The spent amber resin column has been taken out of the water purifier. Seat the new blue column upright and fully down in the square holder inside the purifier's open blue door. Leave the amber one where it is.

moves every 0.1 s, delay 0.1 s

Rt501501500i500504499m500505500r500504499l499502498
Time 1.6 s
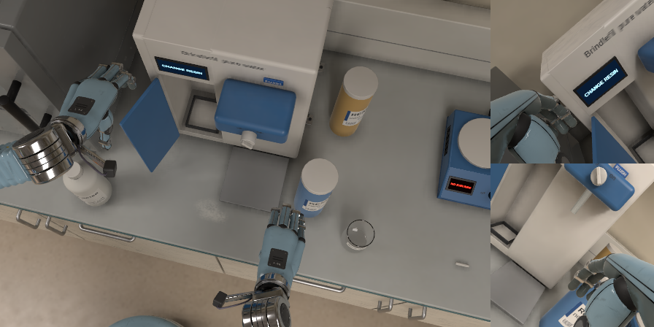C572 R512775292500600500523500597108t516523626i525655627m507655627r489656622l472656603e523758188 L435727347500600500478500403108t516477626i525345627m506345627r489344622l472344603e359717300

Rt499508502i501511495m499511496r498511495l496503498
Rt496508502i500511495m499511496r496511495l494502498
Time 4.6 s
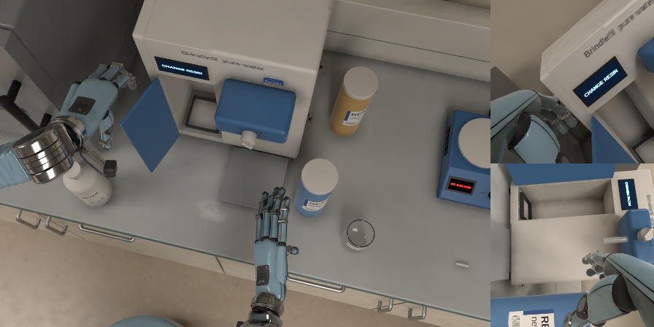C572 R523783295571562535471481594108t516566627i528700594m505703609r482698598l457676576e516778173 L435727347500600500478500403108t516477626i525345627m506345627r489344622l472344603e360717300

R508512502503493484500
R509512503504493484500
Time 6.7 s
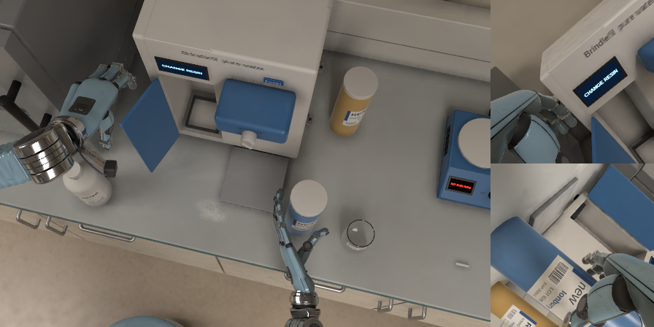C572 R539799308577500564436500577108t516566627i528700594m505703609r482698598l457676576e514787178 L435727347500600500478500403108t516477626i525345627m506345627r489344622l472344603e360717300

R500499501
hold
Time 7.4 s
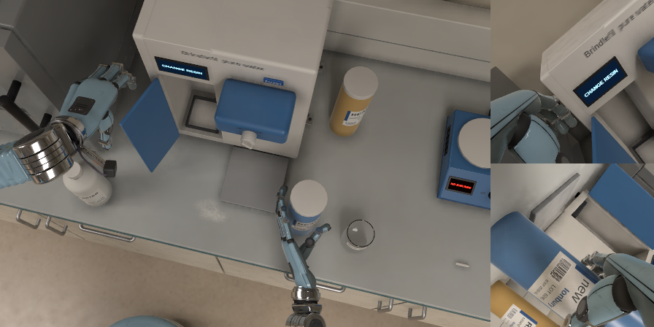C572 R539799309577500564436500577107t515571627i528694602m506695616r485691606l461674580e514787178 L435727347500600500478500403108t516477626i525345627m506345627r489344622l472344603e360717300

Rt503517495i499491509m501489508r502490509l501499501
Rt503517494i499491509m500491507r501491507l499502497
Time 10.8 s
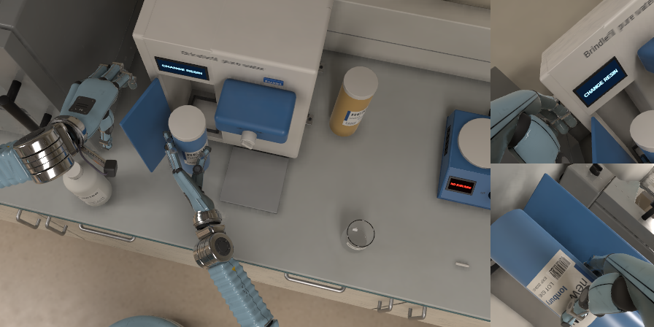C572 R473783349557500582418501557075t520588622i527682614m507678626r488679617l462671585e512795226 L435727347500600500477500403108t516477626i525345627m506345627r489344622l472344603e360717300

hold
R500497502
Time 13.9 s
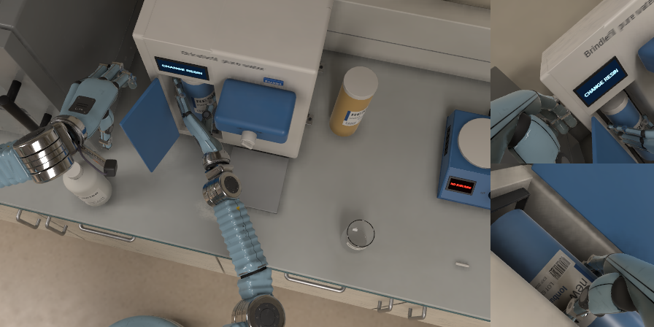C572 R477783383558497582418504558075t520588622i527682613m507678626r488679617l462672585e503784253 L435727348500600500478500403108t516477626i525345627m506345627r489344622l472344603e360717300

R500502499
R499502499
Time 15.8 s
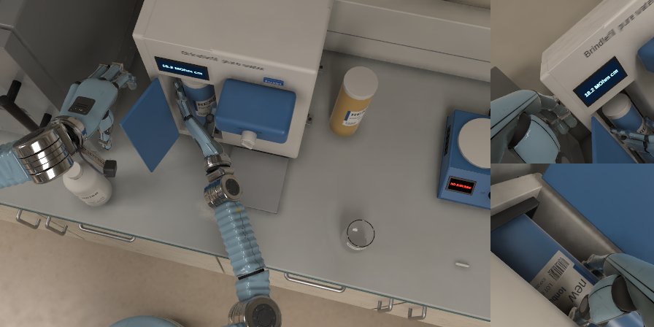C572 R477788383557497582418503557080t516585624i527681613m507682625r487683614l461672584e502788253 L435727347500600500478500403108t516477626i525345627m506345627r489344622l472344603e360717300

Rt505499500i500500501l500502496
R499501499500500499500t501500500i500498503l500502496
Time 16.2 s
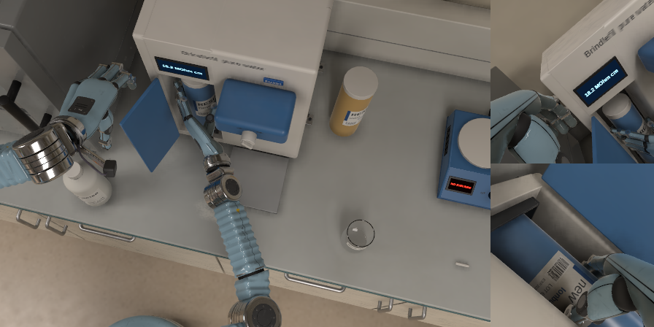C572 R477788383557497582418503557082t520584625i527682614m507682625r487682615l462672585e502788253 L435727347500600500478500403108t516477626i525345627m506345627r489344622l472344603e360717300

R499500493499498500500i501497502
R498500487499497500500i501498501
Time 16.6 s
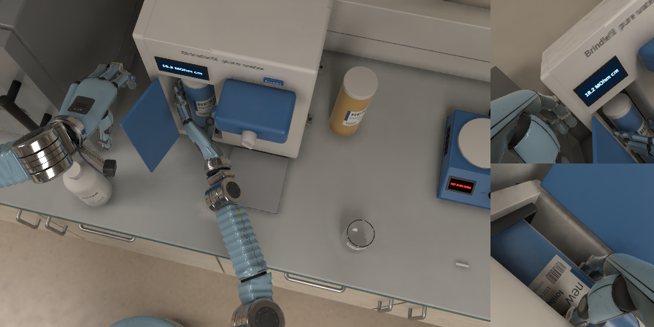C572 R476788380555498584416503555080t517585625i527680615m507683625r487682615l463671585e505788249 L435727347500600500478500403108t516477626i525345627m506345627r489344622l472344603e360717300

R498499484500499500500i500502497
R498499484i499501500l498502497
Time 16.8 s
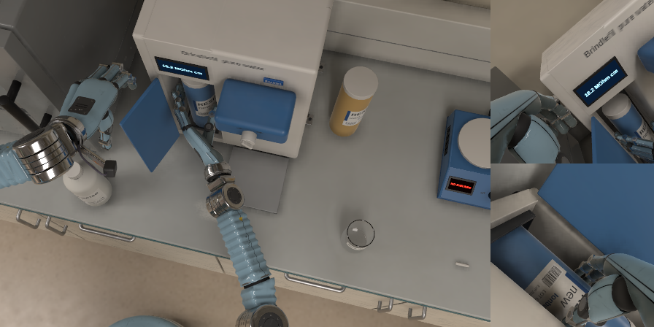C572 R476788376553497585415504553082t517584625i528682613m507683624r487682615l463671586e507788246 L435727347500600500477500403108t516477626i525345627m506345627r489344622l472344603e360717300

R499499481500501500500i499500501
R500499477m500500499r499500499
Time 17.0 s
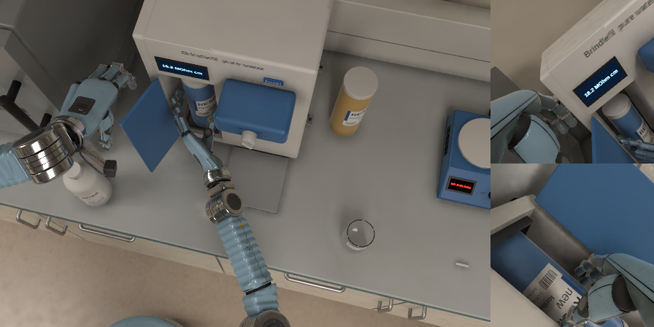C572 R476788372554497584416504554082t517584625i527683612m507683625r487682615l462672585e508789242 L435727347500600500477500403108t516477626i525345627m506345627r489344622l472344603e360717300

R501500474501501500500
R500500470501502500500m499501498r499501498
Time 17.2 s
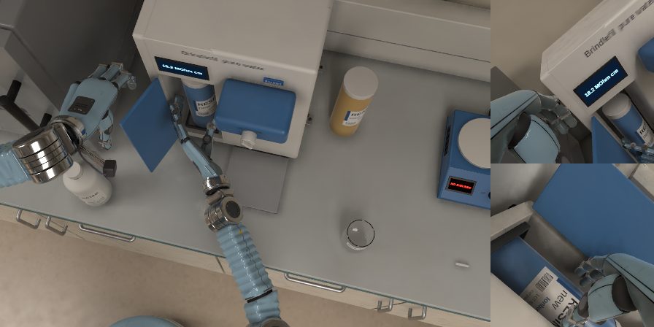C572 R476788367554497584416504554081t517585624i527682613m507683624r487682614l461673583e510792237 L435727347500600500478500403108t516477626i525345627m506345627r489344622l472344603e360717300

R498499463500503500500i500500499m499501498
R495499456500503500500
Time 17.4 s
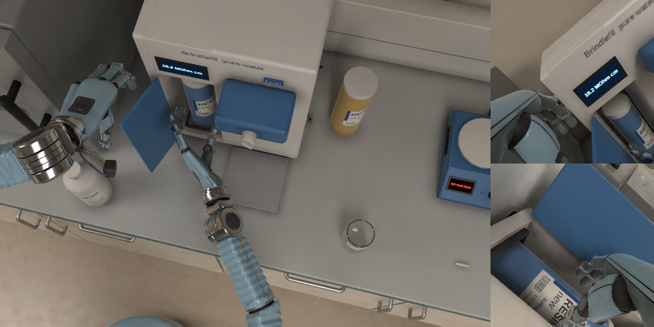C572 R476788359556497583417503556082t517584624i527682613m506683623r486682613l461673583e511794230 L435727347500600500477500403108t516477626i525345627m506345627r489344622l472344603e360717300

R495499454500503500500m500500499r500500499
R496499458501503500500m500500499e498516464
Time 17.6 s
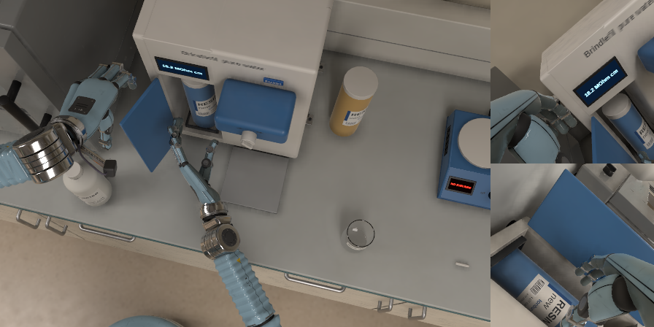C572 R475788349557498582418503557082t517584624i527682612m506684622r486683613l461673583e512797222 L435727347500600500477500403108t516477626i525345627m506345627r489344622l472344603e360717300

R497500468501503500500e496514472
R498500478e497509481
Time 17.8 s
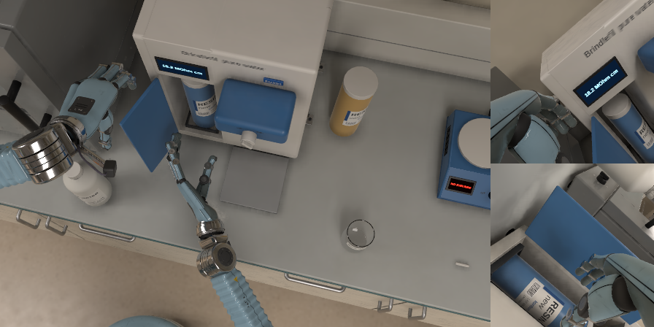C572 R475788340559497581419503559082t517584624i527682612m506683622r486682612l461673583e511800215 L435727347500600500477500403108t516477626i525345627m506345627r489344622l472344603e360717300

R499500489500501500500
R499500497
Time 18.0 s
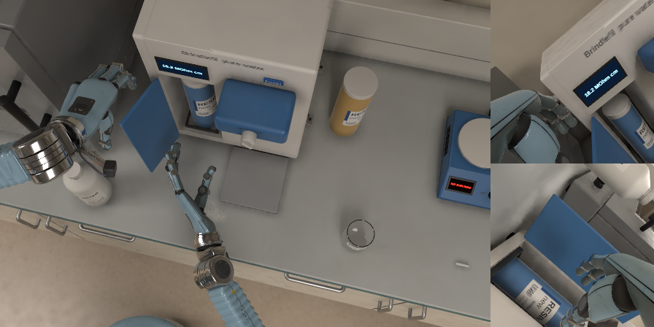C572 R475788336560497580420503560082t517584624i527682612m506683621r486682612l461673583e511801213 L435727347500600500478500403108t516477626i525345627m506345627r489344622l472344603e360717300

hold
hold
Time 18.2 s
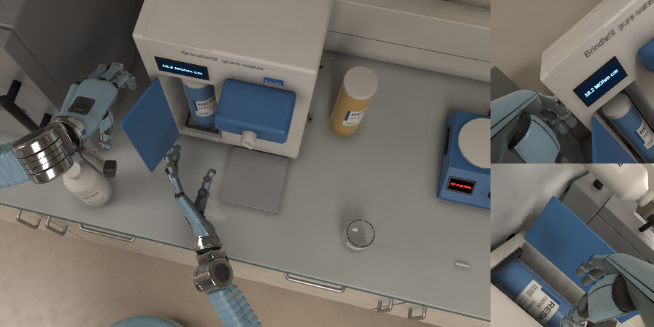C572 R475788336560497580420503560082t517584624i527682612m506683621r486682612l461673583e511801213 L435727347500600500478500403108t516477626i525345627m506345627r489344622l472344603e360717300

hold
hold
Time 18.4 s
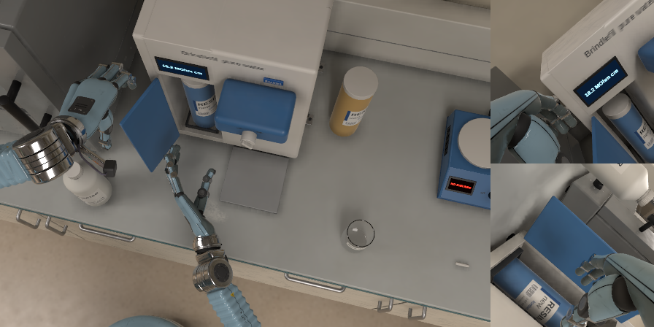C572 R474788336560497580420503560082t517584624i527682612m506683621r486682612l461673583e511801213 L435727347500600500478500403108t516477626i525345627m506345627r489344622l472344603e360717300

hold
hold
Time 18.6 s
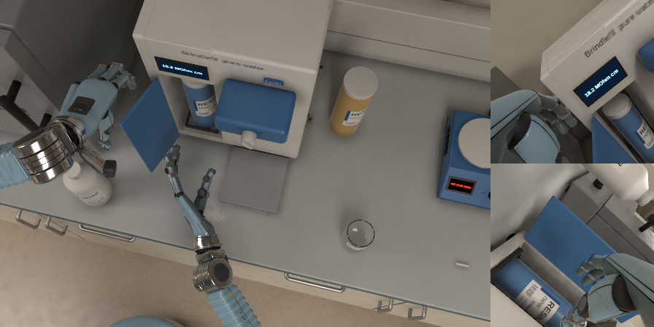C572 R474788336560497580420503560082t517584624i527682612m506683621r486682612l461673583e511801213 L435727347500600500478500403108t516477626i525345627m506345627r489344622l472344603e360717300

hold
hold
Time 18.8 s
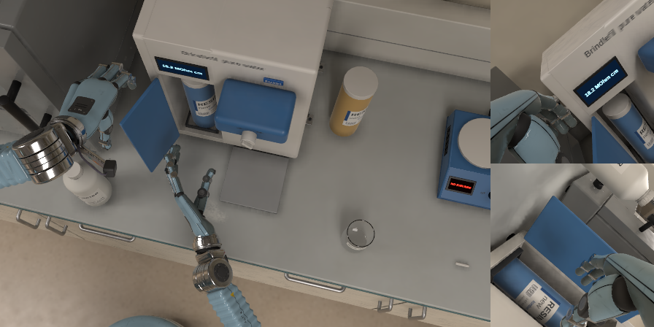C572 R474788336560497580420503560082t517584624i527682612m506683621r486682612l461673583e511801213 L435727347500600500478500403108t516477626i525345627m506345627r489344622l472344603e360717300

hold
hold
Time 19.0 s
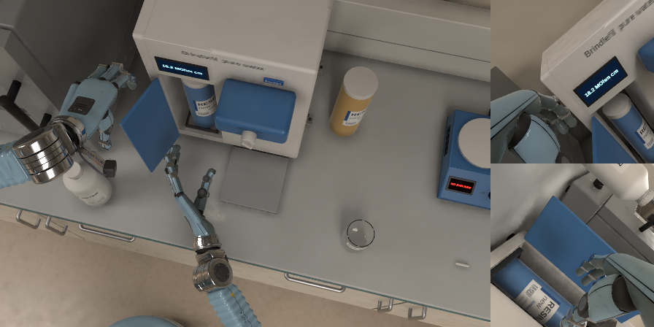C572 R474788336560497580420503560082t517584624i527682612m506683621r486682612l461673583e511801213 L435727347500600500478500403108t516477626i525345627m506345627r489344622l472344603e360717300

done
